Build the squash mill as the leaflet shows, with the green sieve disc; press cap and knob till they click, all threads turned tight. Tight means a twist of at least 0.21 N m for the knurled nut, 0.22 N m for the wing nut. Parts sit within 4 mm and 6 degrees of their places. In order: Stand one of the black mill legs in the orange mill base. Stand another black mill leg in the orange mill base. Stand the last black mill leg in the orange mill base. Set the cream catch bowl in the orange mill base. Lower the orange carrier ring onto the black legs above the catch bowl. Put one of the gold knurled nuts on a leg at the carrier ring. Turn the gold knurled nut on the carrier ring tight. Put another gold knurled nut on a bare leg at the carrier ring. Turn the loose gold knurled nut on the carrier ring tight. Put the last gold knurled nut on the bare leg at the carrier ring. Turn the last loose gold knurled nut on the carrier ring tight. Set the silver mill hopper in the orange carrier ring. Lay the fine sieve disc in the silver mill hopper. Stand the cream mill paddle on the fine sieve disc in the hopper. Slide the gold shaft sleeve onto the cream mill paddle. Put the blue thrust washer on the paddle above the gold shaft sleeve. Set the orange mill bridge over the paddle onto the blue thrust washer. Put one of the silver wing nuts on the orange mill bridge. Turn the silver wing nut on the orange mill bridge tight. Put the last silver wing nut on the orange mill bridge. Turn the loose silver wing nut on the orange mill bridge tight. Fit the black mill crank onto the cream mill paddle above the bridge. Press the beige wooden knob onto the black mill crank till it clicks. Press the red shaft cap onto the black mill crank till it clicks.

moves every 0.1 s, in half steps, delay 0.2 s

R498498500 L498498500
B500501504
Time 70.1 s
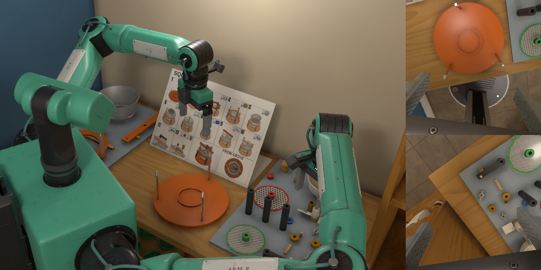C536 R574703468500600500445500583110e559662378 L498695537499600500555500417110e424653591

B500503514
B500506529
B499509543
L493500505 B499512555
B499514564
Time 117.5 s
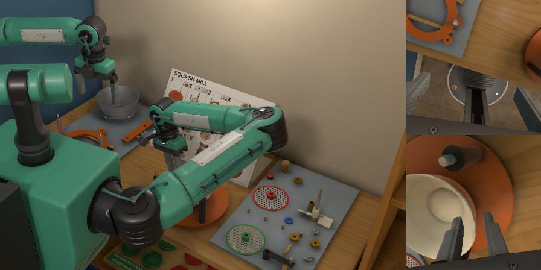C536 R484750553517597486429523566026e544674504 L424695568500600499591500458110e333651583

R421478542505500507500e447490551 L511494392e539462487
R407480549507500507500 L508494394500500500500e545464486
R400480552507500507500 L510492394500500498500e548462483
R400482552507500507500 L512494396e550462481
R398480554507500507500 L510496406e550466481
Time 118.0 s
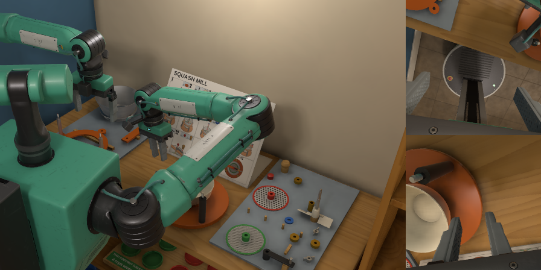C536 R469743562513598489428517567031e534670514 L427693542499600500591500458110e343642579

R402480552507500507500 L509500424e544474484
R400480554509500508500 L506510448e532486490
R402482552509502508500 L503514472
R400480552507502507500 L500510488
R402482552507500507500 L499504496
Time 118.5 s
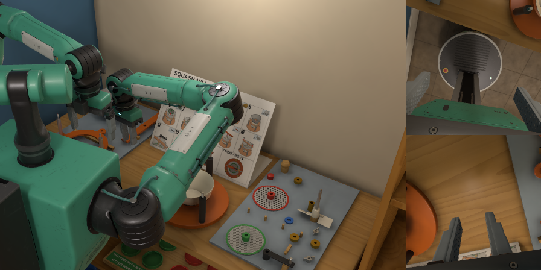C536 R443738576507600494427509568031e515670528 L429694521500600500591500458110e354633574

R414492544507500507500
R434504534507500507500
R462516519
R484522507
R500516502
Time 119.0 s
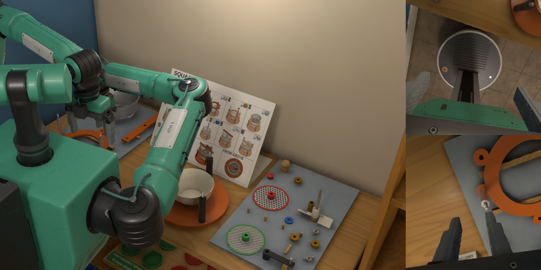C536 R420736589501600499427501569031e495672536 L429695520500600500591500458110e355633574

R500506498
hold
hold
hold
hold
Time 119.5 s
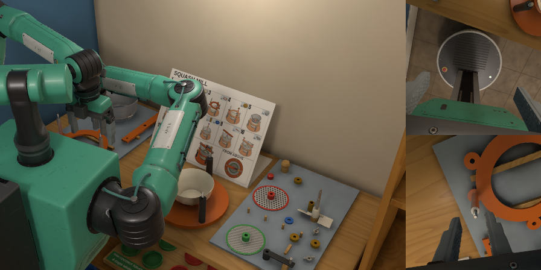C536 R418739590500600500427500569031e493675537 L429695519500600500591500458110e355633574

R503498496 L503498494
hold
L503498494
hold
hold
hold
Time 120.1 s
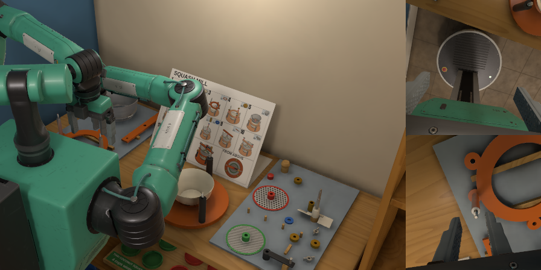C536 R418739590500600500427500569031e493675537 L429695519500600500591500458110e356633574

R500516500
R498534502
R498550502
R500554500500500498500
R501558496
R501554496
R503544496
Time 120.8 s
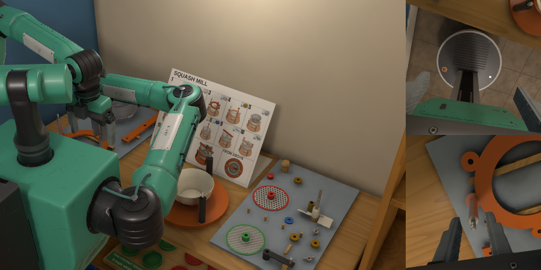C536 R418750591501600500427501569031e492681539 L429695519500600500591500458110e356633574

R500532498
R500522498
R500516498
hold
hold
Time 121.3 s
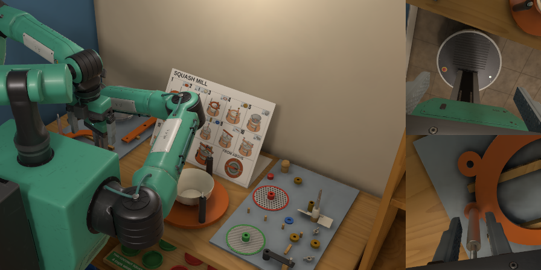C536 R417760591501600500427501569031e491686539 L429695519500600500591500458110e356633574

hold
R501498496500500500469
hold
hold
hold
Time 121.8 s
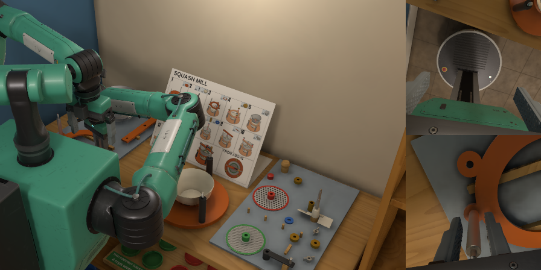C536 R417761591501600500427501569019e491686539 L429695519500600500591500458110e356633574

R502498498500500500500
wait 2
R503478496
R507456493e507470495
R526438481
R552432465
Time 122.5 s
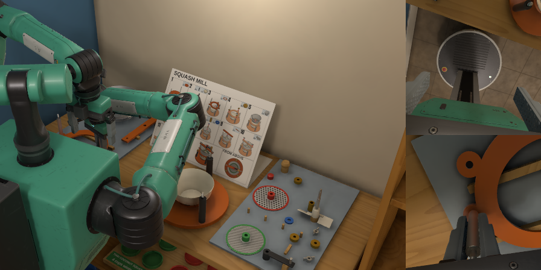C536 R418759591502600499427502569013e492684539 L429695519500600500591500458110e356633574

R575440451
R584450445
R589458442
R587458441
R587458441
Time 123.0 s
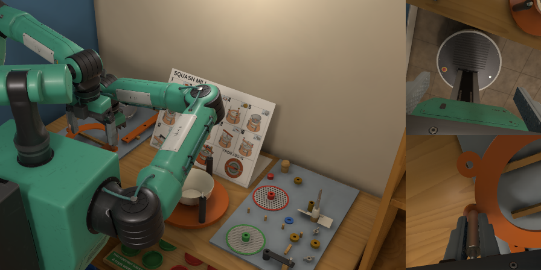C536 R432746582502600500427501569013e507675532 L429695519500600500591500458110e356633574

R589456442
R589456442e585478431
R588456444502500502500e582478424
R586460443e578484421
R589460442e576488415
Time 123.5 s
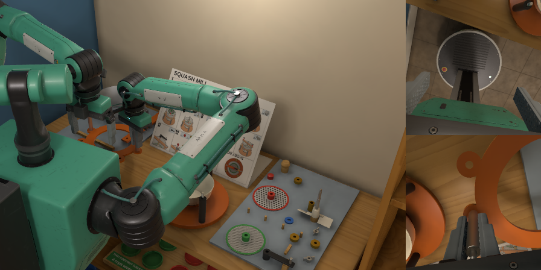C536 R454736567502600500427501569013e530669517 L429695519500600500591500458110e356633574

R589462442502500502500
R589466442
R589468442
R591470442e561506398
R591472442e553508396
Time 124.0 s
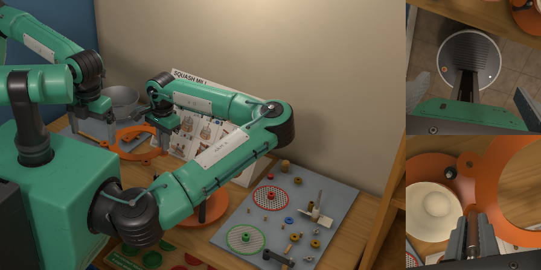C536 R477727552502600500427501568013e548666495 L429695519500600500591500458110e356633574

R587476441502500502500e546514397
R575488449e536516409
R561500461
R535512476502500500500
R512518490
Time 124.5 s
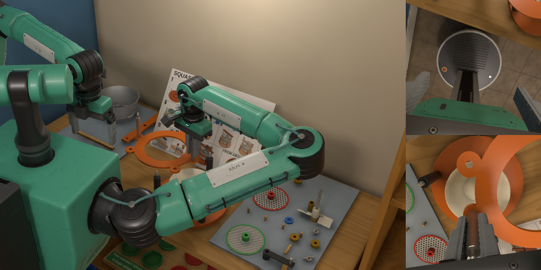C536 R500722538501600500427501568013e561668470 L430695519500600500591500458110e356633574

R500514498
hold
R496496499503500505500
hold
hold
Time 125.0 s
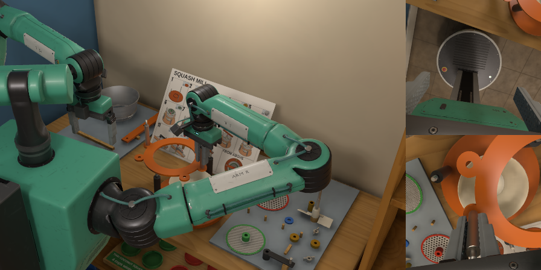C536 R505726535502600500427502568013e563671464 L430695519500600500591500458110e356633574

hold
hold
hold
R492494500
hold
hold
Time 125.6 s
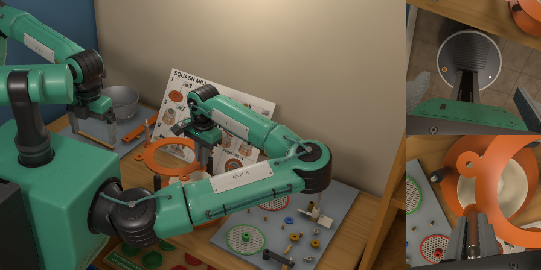C536 R505726535501600500427501568013e563671464 L430695519500600500591500458110e356633574

R496496499
hold
R498496498
R512498492
R526502483
R537506477
R542508473
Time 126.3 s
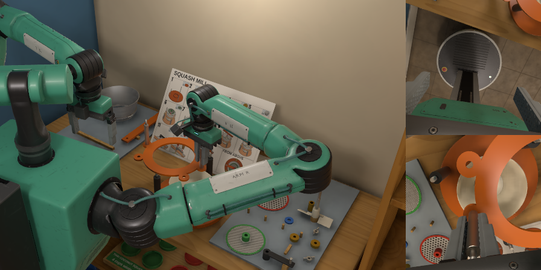C536 R506727534501600500427501568013e564672461 L430695519500600500591500458110e356633574

R542508473
R537508475
R528508483
R516510489
R505506495
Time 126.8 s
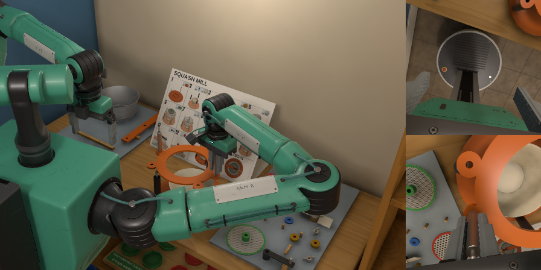C536 R516729528501600500427501568013e566676451 L430695519500600500591500458110e356633574

hold
hold
hold
R496496499503500505500
R496500499e499496496
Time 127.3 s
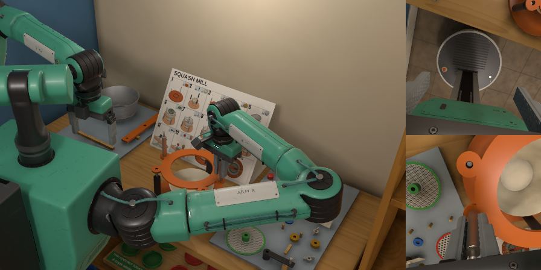C536 R519732527501600500427501568013e567678448 L430695519500600500591500458110e356633574

R496504499
R496506497
R496508499
R496506499
R496506499
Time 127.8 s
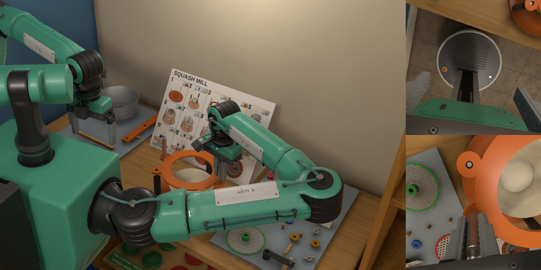C536 R519734527500600501427500568013e567678447 L430695519500600500591500458110e356633574

R496506497
R496508499
R496506499
R496506499
R496506499
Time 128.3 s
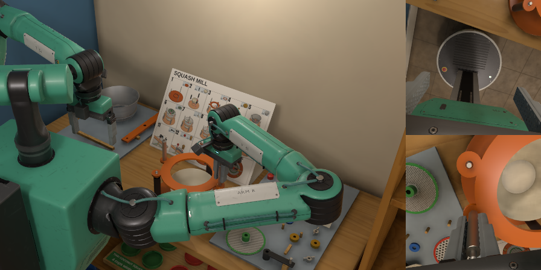C536 R519737527500600501427500568013e567679448 L430695519500600500591500458110e356633574

R496508499
R496506499
R496504499
R498494500
hold
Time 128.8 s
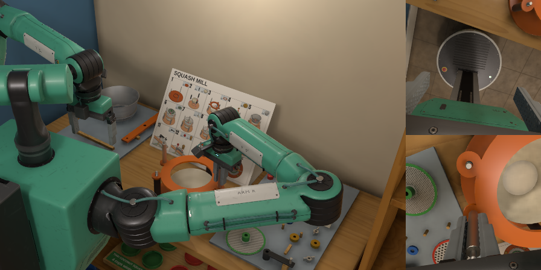C536 R519739527500600500427499568013e567680448 L430695519500600500591500458110e356633574

hold
hold
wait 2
R496498499500500500518
hold
hold
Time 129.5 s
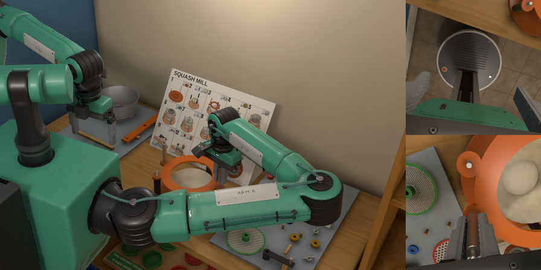C536 R519739527500600501427500568013e567680448 L430695519500600500591500458110e356633574

hold
R498486498
R498464498
R501438496502500500512
R505414495
